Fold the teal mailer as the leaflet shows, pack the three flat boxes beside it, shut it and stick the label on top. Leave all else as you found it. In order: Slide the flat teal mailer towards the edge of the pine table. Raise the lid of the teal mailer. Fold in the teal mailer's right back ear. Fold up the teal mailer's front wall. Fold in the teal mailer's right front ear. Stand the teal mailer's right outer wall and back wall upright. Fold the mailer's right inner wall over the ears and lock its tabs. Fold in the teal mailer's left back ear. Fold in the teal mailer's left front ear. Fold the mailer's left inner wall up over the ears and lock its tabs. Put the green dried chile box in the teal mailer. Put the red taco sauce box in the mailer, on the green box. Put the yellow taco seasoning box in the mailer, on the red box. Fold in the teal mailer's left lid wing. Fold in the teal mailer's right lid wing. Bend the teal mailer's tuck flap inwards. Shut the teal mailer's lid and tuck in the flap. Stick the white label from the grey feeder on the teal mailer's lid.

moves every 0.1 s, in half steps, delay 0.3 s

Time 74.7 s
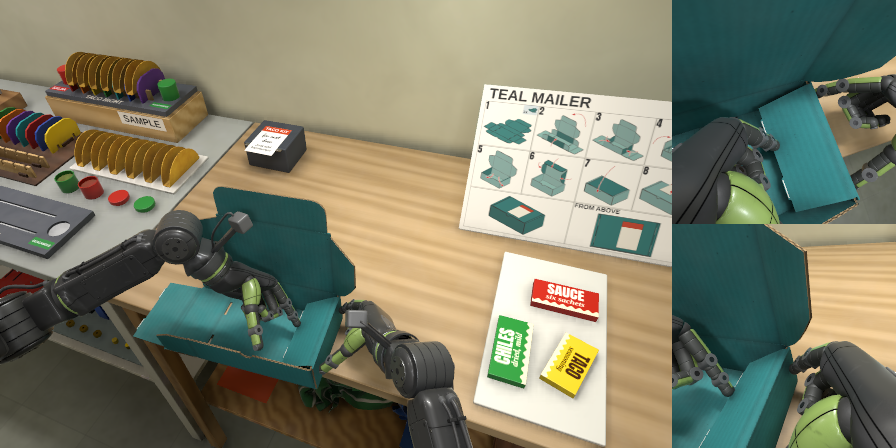C544 R488672360430569516526504596072t515488623i515606623m506543575r490540566l479539559e524657254 L464665360539561431461443428072t515512623i515395624m506456575r490460567l479461560e365646352

R493502501t500503500 L525522491494496499500
R490500501t501507501i501493501m500500499 L530516491492498498500i501500500
R489498503t502521501i502480500m500500497r500500497l500500498 L530510491493498496500i501500500
R490498501t502530499i502469498 L531500489495498497500
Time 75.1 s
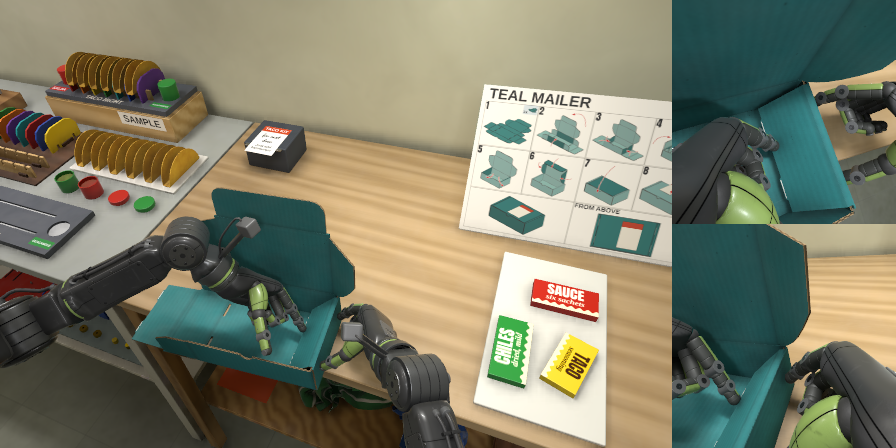C544 R488673360432570523529497596056t514497624i514594626m506543575r490540566l479539559e523658251 L467668359542559431464441428072t515512623i514395624m506456575r490460567l479461560e367647351

R487500500t503524499i503475498m500500497r500500497l501500497 L531498485i505498500
R482500499t504510499i503490500m500500497r500500497 L537496481i506496499
Rt503495500i502501500m500500497l501501498 L535496482i507496499
Rt503489501i502506501m500500497r500500497l500500498 L524496486i508497500
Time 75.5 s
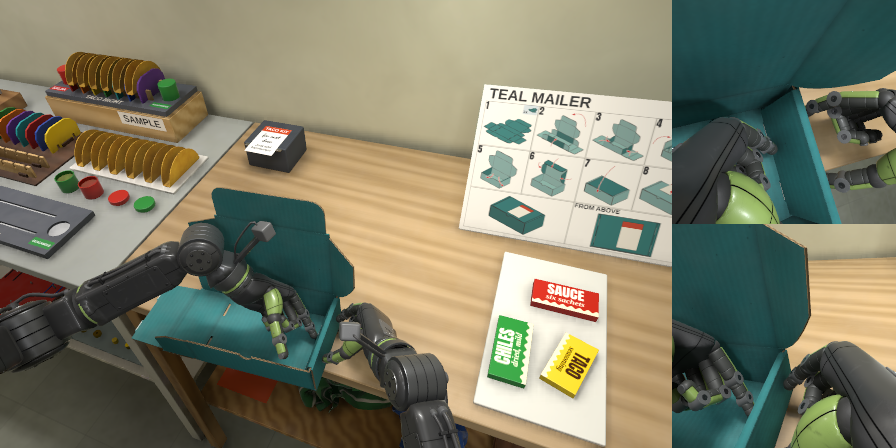C544 R487673361433570524530496595034t512513625i513581626m506543572r490540564l478539558e522659252 L473670358544556430466438429070t515512623i510397624m506456575r490460567l479461560e372648350

Rt503486501i502509501m500500497l500500498 Li509500501
Rt504486501i502510501m500500497r499500497l500500498 Li510502502
Rt504489500i502510500m500501498r499501499 L508496489497506494500i511505503
Rt505490500i502510500m500501501l500501500 Li511507504
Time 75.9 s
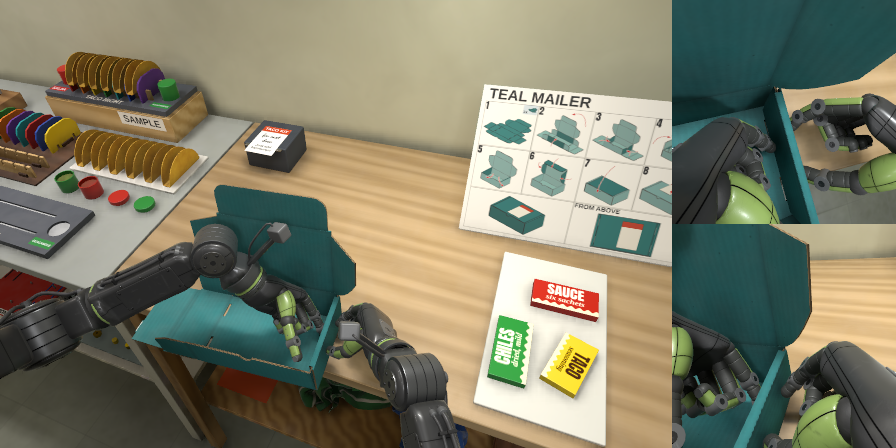C544 R488673361433570524531497595024t512521624i513577625m506543568r491540561l479540555e522659252 L478670357544557430468437429072t515512623i510395622m506456575r490460567l479461560e377648350

Rt505492500m500500503r500501502l500500502 Li512510504
Rt505493500i502508500m500500503r500500503 Li513511504
R483502502t505494500m500500503r500500503l501499502 L509500487i513512504
R483508502501496503500i502508500m500500503r500500502l501499502 L511510488498504492500i513513505e502506496
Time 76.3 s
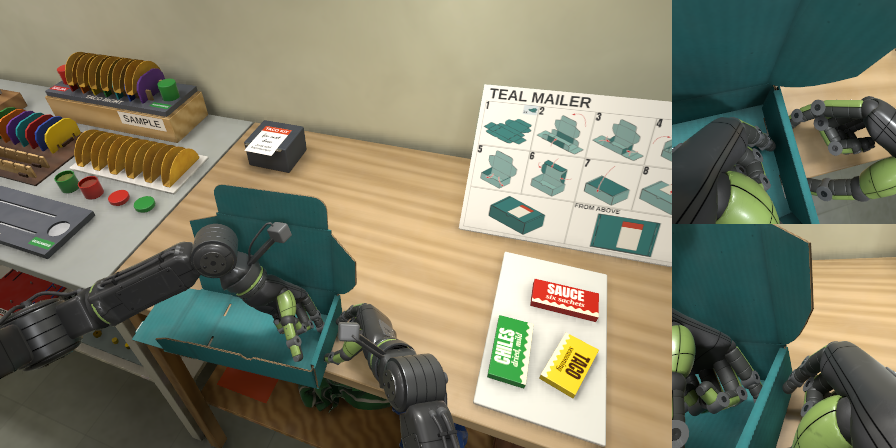C544 R487673360433570524531497595038t510510624i513583626m506544566r490541559l479540553e522659252 L478670357544557430468437429072t515512623i511393622m506456575r490460567l479461560e377647350

R486510501501494503500r500500502 L509518487498502492500i512514505
R488510501499494502500m500500502r500500502l500500502 L503520486
R491508500t505497500 L498516487i510509502
R492504498m500500501 L497516489i508506501
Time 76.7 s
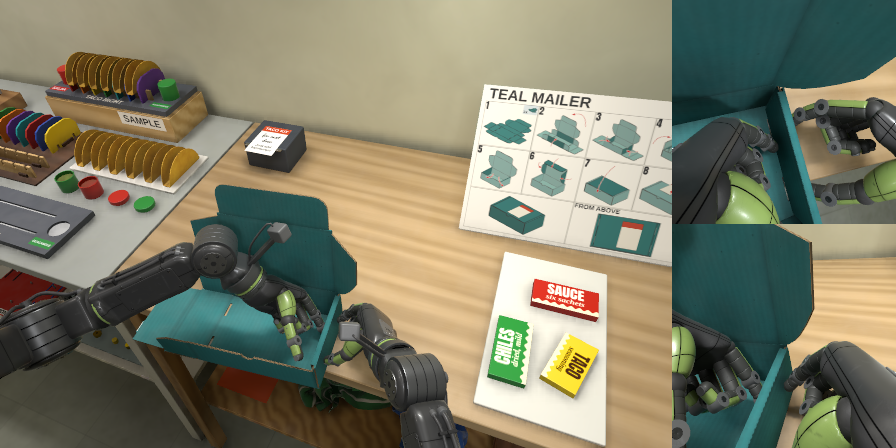C544 R488673361433570524530496595043t510506624i512585626m506544570r490541562l479540556e522659252 L477671358546557432469438428070t515512623i514398624m506456575r490460567l479461560e376648350

R492502498i503502500r500500501 L499514488i507503500
Rm500500501 L502510488i505500500
Li503499500
Li501498500
